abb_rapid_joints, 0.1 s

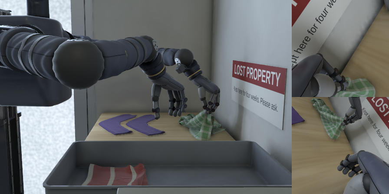R joints 82 48 -82 123 69 -62 30, 462 -76 152, 0 0 -100, 66 75 0, 52, tips 15 13 124, 21 81 125, 4 81 125, -13 81 122, -27 82 110. L joints 81 44 -85 95 60 -62 35, 622 182 111, 0 9 -100, -94 34 4, 0, tips 12 -44 125, 22 -46 124, 2 -51 127, -12 -47 122, -28 -49 110. Torso joints 652. Base. Camera 473 -1061 355, -7 99 -15, 100 7 0
T_ROB_R: MoveAbsJ [82.0,47.8,-81.7,123.1,69.4,-62.3,30.1], vmax, fine, tool0;
T_ROB_R: g_MoveTo 52.3;
T_ROB_R: Set_thumb [14.8,13.4,124.4];
T_ROB_R: Set_index [21.1,80.6,125.3];
T_ROB_R: Set_middle [4.2,80.8,124.8];
T_ROB_R: Set_ring [-12.6,81.0,121.7];
T_ROB_R: Set_little [-27.2,82.4,109.6];
T_ROB_L: MoveAbsJ [81.4,44.2,-85.3,95.1,60.4,-62.0,35.1], vmax, fine, tool0;
T_ROB_L: g_MoveTo 0.0;
T_ROB_L: Set_thumb [12.2,-44.1,124.7];
T_ROB_L: Set_index [21.6,-46.1,124.2];
T_ROB_L: Set_middle [1.6,-51.2,126.9];
T_ROB_L: Set_ring [-12.5,-47.3,121.9];
T_ROB_L: Set_little [-28.0,-49.3,109.6];
Set_torso [652.0];
Set_base [0.0,0.0,0.0];

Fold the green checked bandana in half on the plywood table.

T_ROB_R: MoveAbsJ [82.1,47.7,-81.7,123.1,69.3,-62.3,30.2], vmax, fine, tool0;
T_ROB_R: g_MoveTo 52.2;
T_ROB_R: Set_thumb [15.0,13.7,124.4];
T_ROB_R: Set_index [21.1,80.7,125.3];
T_ROB_R: Set_ring [-12.6,81.2,121.7];
T_ROB_R: Set_little [-27.2,82.6,109.5];
T_ROB_L: MoveAbsJ [78.0,43.2,-85.9,92.1,57.9,-58.4,34.7], vmax, fine, tool0;
T_ROB_L: Set_thumb [18.4,-76.0,109.5];
T_ROB_L: Set_index [18.9,-31.4,117.2];
T_ROB_L: Set_middle [4.7,-39.7,121.0];
T_ROB_L: Set_ring [-12.5,-47.5,121.9];
T_ROB_L: Set_little [-27.9,-49.7,109.6];
Set_base [-0.2,0.0,0.0];
